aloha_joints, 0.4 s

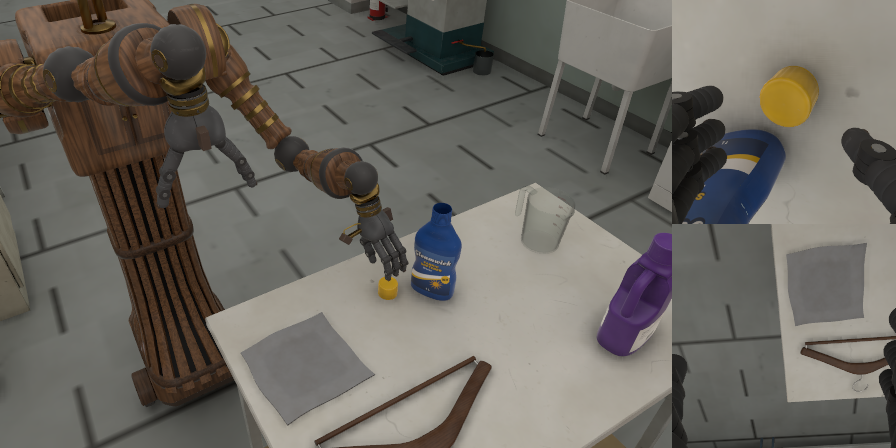R joints 107 -22 10 7 -115 -66, 674 27 494, 0 0 -100, 0 100 0, 126, tips 0 -75 145, 23 74 147, 0 74 147, -23 74 147. L joints 27 24 86 18 -95 1, 642 424 90, 31 10 -95, -95 -6 -31, 77, tips 0 48 145, 23 -47 147, 0 -47 147, -23 -47 147. Torso joints 832. Camera 1461 -158 1049, -67 37 -64, 50 87 -2
[0.467, 0.410, 1.498, 0.310, -1.655, 0.019, 0.61, 0.000, 0.048, 0.145, 0.023, -0.047, 0.147, 0.000, -0.047, 0.147, -0.023, -0.047, 0.147, 1.861, -0.385, 0.175, 0.120, -2.014, -1.148, 1.00, 0.000, -0.075, 0.145, 0.023, 0.074, 0.147, 0.000, 0.074, 0.147, -0.023, 0.074, 0.147, 0.832]

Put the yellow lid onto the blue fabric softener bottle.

[0.671, 0.352, 1.107, 0.284, -1.724, -0.110, 0.54, 0.000, 0.044, 0.145, 0.023, -0.040, 0.147, 0.000, -0.040, 0.147, -0.023, -0.040, 0.147, 1.863, -0.386, 0.173, 0.120, -2.013, -1.148, 1.00, 0.000, -0.075, 0.145, 0.023, 0.074, 0.147, 0.000, 0.074, 0.147, -0.023, 0.074, 0.147, 0.832]
